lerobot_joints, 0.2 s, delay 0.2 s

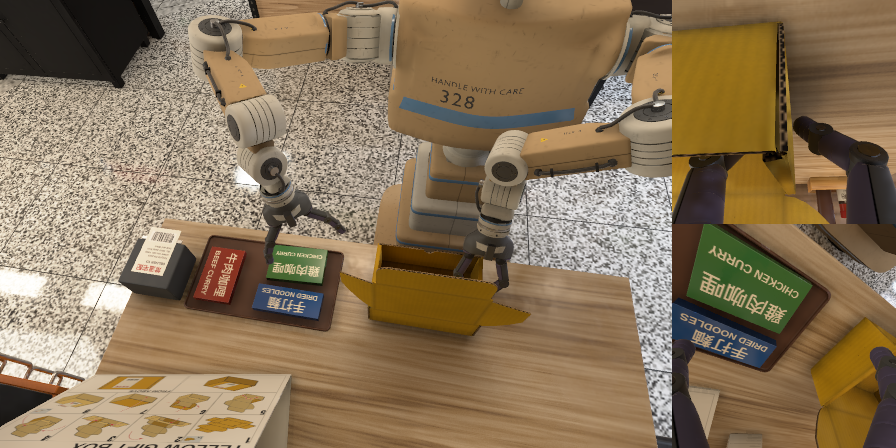R joints 122 57 -113 105 -72 17 20, 422 -341 118, 14 21 -97, -51 86 11, 126, tips 0 -82 142, 0 81 143. L joints 108 -11 -115 98 -70 -23 106, 446 18 41, 56 -4 -83, 5 100 -1, 12, tips 0 16 145, 0 -13 145. Torso joints 385. Base. Camera 793 -144 882, -48 -16 -86, -18 98 -8
{"right_j1.pos": 122.2, "right_j2.pos": 56.5, "right_j3.pos": -113.1, "right_j4.pos": 104.8, "right_j5.pos": -72.0, "right_j6.pos": 17.1, "right_j7.pos": 19.9, "right_grip.pos": 100, "right_thumb_x.pos": 0.0, "right_thumb_y.pos": -81.9, "right_thumb_z.pos": 141.9, "right_index_x.pos": 0.0, "right_index_y.pos": 80.8, "right_index_z.pos": 142.8, "left_j1.pos": 107.6, "left_j2.pos": -10.6, "left_j3.pos": -114.6, "left_j4.pos": 98.2, "left_j5.pos": -69.9, "left_j6.pos": -23.0, "left_j7.pos": 106.4, "left_grip.pos": 10, "left_thumb_x.pos": 0.0, "left_thumb_y.pos": 16.1, "left_thumb_z.pos": 145.4, "left_index_x.pos": 0.0, "left_index_y.pos": -12.6, "left_index_z.pos": 144.9, "t1.pos": 385.4, "forward.pos": 0.0, "left.pos": 0.0, "turn_left.pos": 0.0}

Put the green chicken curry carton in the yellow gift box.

{"right_j1.pos": 125.0, "right_j2.pos": 54.6, "right_j3.pos": -118.4, "right_j4.pos": 108.5, "right_j5.pos": -73.2, "right_j6.pos": 8.0, "right_j7.pos": 45.4, "right_grip.pos": 100, "right_thumb_x.pos": 0.0, "right_thumb_y.pos": -81.8, "right_thumb_z.pos": 142.0, "right_index_x.pos": 0.0, "right_index_y.pos": 81.1, "right_index_z.pos": 142.6, "left_j1.pos": 112.7, "left_j2.pos": -10.6, "left_j3.pos": -111.5, "left_j4.pos": 104.2, "left_j5.pos": -73.3, "left_j6.pos": -19.7, "left_j7.pos": 112.1, "left_grip.pos": 25, "left_thumb_x.pos": 0.0, "left_thumb_y.pos": 24.3, "left_thumb_z.pos": 146.4, "left_index_x.pos": 0.0, "left_index_y.pos": -23.8, "left_index_z.pos": 146.6, "t1.pos": 383.9, "forward.pos": 0.0, "left.pos": -0.1, "turn_left.pos": 0.0}
